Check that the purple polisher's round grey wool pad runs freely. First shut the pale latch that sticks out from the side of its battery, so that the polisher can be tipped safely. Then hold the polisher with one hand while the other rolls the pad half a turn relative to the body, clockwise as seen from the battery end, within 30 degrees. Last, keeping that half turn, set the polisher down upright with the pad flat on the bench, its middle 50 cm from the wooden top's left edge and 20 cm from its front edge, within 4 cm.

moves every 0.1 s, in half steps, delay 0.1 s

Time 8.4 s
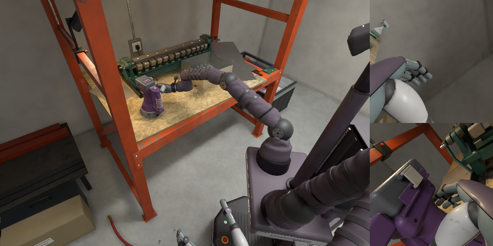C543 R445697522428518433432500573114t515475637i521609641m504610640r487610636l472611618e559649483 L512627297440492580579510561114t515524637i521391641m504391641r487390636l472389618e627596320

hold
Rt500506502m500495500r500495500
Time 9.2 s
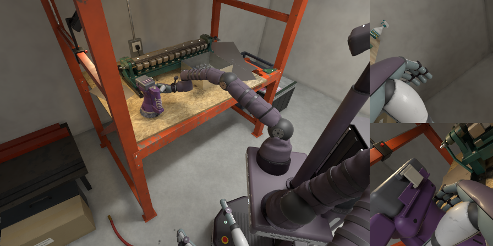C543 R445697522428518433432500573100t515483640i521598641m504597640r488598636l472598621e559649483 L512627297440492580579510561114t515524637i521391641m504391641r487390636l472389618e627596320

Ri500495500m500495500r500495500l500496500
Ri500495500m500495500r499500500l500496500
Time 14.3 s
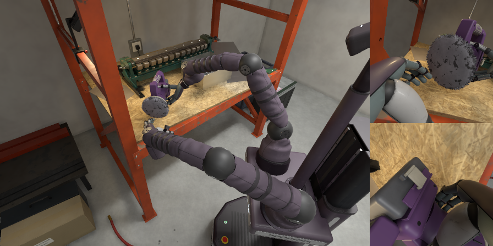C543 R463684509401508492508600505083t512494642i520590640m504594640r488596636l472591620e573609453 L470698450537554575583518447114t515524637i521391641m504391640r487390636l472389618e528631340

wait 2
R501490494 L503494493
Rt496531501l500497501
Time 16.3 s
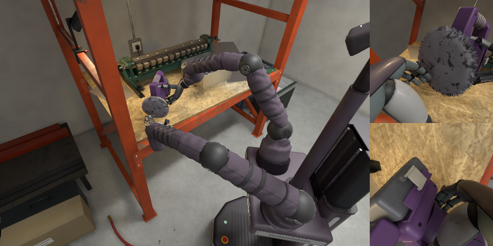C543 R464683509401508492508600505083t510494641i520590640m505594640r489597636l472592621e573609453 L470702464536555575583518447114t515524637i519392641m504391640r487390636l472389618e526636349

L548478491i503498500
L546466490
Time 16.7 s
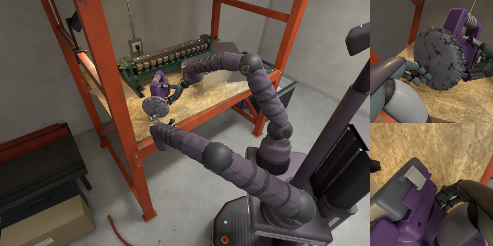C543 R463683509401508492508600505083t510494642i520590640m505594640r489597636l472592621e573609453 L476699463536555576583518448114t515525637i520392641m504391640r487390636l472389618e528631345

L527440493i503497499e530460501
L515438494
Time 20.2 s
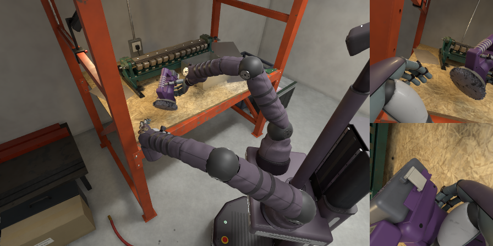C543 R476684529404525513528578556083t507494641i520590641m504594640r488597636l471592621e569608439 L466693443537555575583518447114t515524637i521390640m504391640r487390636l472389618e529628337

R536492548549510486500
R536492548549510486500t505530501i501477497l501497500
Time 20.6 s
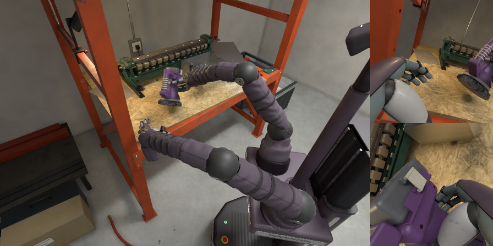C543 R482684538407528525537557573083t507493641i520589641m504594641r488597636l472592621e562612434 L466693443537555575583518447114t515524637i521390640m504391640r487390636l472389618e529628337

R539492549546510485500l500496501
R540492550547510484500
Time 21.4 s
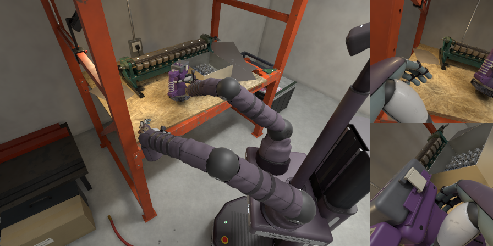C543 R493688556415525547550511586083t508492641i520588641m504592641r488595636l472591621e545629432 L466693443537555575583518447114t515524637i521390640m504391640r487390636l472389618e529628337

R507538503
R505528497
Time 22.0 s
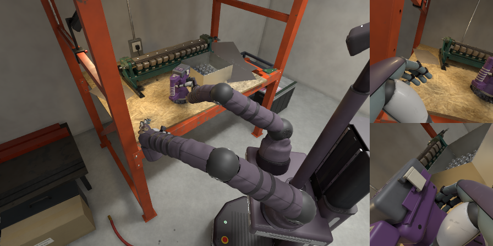C543 R494696557416523549551506586084t511491641i521588641m504592641r488595636l472590621e542634434 L466693443537555575583518447114t515524637i521390640m504391640r487390636l472389618e529628337

hold
hold
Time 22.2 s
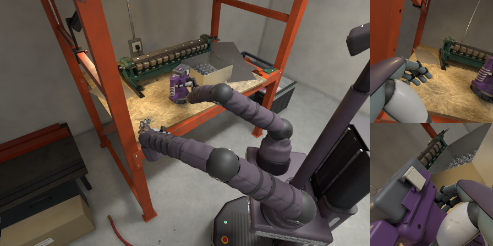C543 R494696557416524549551506586084t512491641i521588641m505592641r488595636l472590621e542634434 L466693443537555575583518447114t515524637i521390640m504391640r487390636l472389618e529628337

R501508497t504525502i499485499m499492499r499496500l500498500
Rt501508502i500495500m500497500r500499500l500499500
Rt499499500i500501500m500501500r500501500l500501500
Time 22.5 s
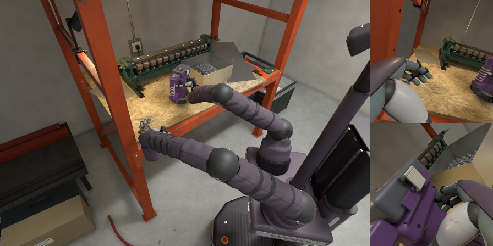C543 R494696557416523549551505586084t512491641i521588641m505592641r488595636l472590621e542634434 L466693443537555575583518447114t515524637i521390640m504391640r487390636l472389618e529628337

R501504497497500502500t499497500i500503500m500503500r500503500l500504500
R502502496t498496500i499505500m499505500r500505500l500505500
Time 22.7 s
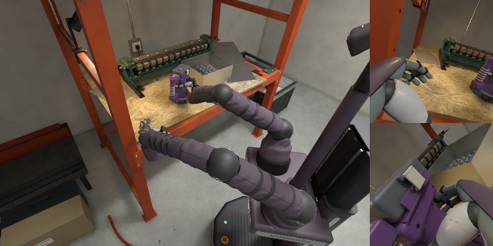C543 R494697557416524549551506586088t513488641i522589641m505593641r488596636l472591621e542634434 L466693443537555575583518447114t515524637i521390640m504391640r487390636l472389618e529628337

R505500497t500488497i499522500m499518500r500514500l500518498
R509498496t502488495i500521499r499513500l500515498
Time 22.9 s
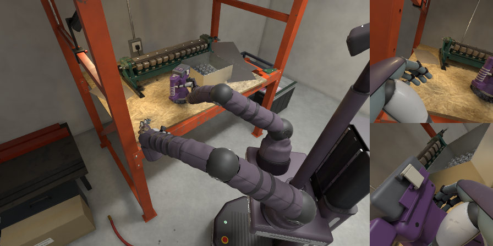C543 R494697557416523549551507586096t512484640i521593641m505597641r488599636l472595621e542634434 L466693443537555575583518447114t515524637i521390640m504391640r487390636l472389618e529628337

R514498493t503490496i500513499m500510499
R526496482t502497499i500501500m500501500r499502500l500503499
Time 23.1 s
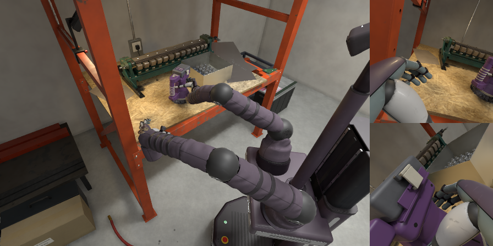C543 R494697557416523549551507585114t514476637i521610641m504611641r488610636l472608620e543633434 L466693443537555575583518447114t515524637i521390640m504391640r487390636l472389618e529628337

R539492473l500501500
R554490465t500502501i500499500m500499500l500501500
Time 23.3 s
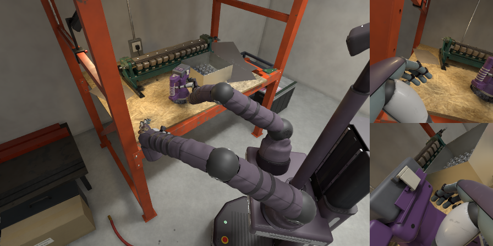C543 R496697555416523549551507585114t515474636i521610641m504610641r487611636l472610619e544631434 L466693443537555575583518447114t515524637i521390640m504391640r487390636l472389618e529628337

R561484462l500501499
R570474457e538448481
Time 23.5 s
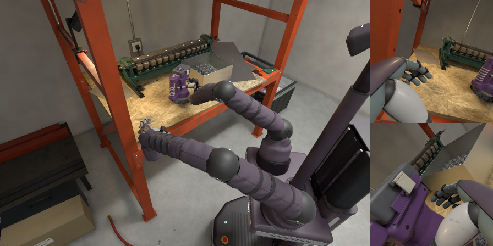C543 R501696553416524549552507585114t515475637i521609641m504610641r487611636l472610619e547627433 L466693443537555575583518447114t515524637i521390640m504391640r487390636l472389618e529628337

R576458452e549438473
R581446449
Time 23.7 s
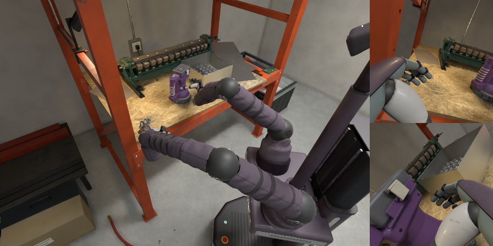C543 R506694549416523549551507585114t515476637i521610641m504610641r487611636l472607620e550622431 L466693443537555575583518447114t515524637i521390640m504391640r487390636l472389618e529628337

R581440451l500504498
R560456463
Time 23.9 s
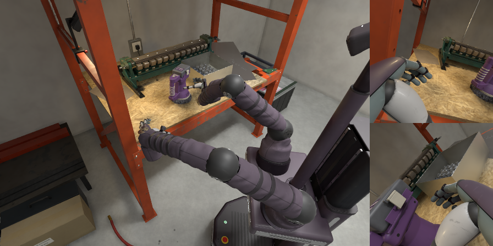C543 R513690545416523549552507585114t515476637i521610641m504610641r487611636l472607620e556616428 L466693443537555575583518447114t515524637i521390640m504391640r487390636l472389618e529628337

hold
hold
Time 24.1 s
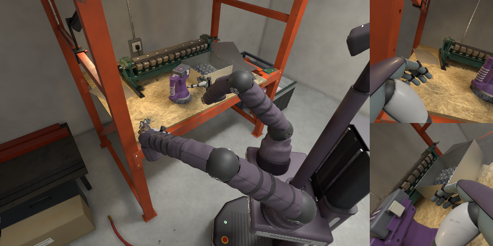C543 R518686542416524549551507585114t515476637i521610641m504610641r487611636l472611618e560613427 L466693443537555575583518447114t515524637i521390640m504391640r487390636l472389618e529628337

hold
hold
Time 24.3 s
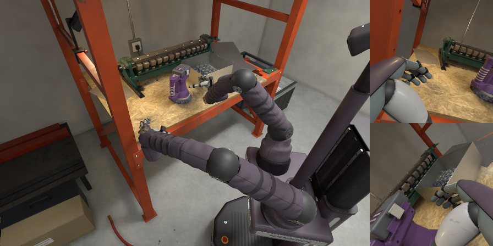C543 R518686542416524549551507586114t515476637i521610641m504610641r487611636l472611618e560612427 L466693443537555575583518447114t515524637i521390640m504391640r487390636l472389618e529628337

hold
hold
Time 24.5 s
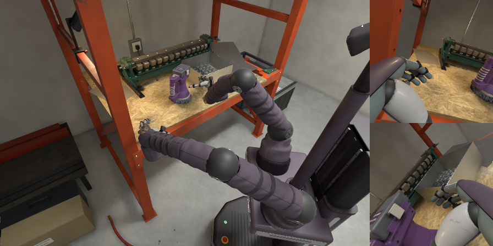C543 R518686542416523549551507586114t515476637i521610641m504610641r487611636l472611618e560612427 L466693443537555575583518447114t515524637i521390640m504391640r487390636l472389618e529628337

hold
hold
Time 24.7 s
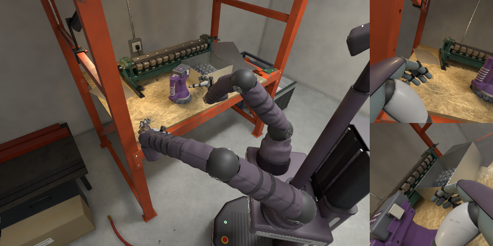C543 R518686542416523549551507586114t515476637i521610641m504610641r487611636l472611618e560612427 L466693443537555575583518447114t515524637i521390640m504391640r487390636l472389618e529628337

hold
hold
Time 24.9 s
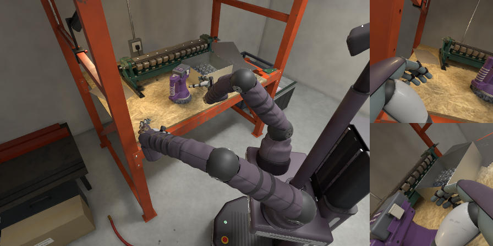C543 R518686542416523549551507586114t515476637i521610641m504610641r487611636l472611618e560612427 L466693443537555575583518447114t515524637i521390640m504391640r487390636l472389618e529628337

hold
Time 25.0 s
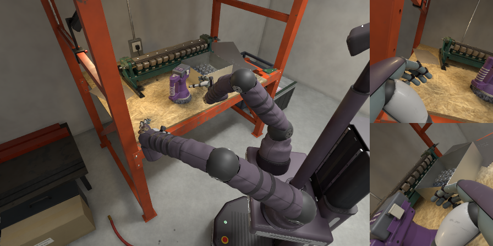C543 R518686542416523549551507586114t515476637i521610641m504610641r487611636l472611618e560612427 L466693443537555575583518447114t515524637i521390640m504391640r487390636l472389618e529628337

hold
hold
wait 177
done
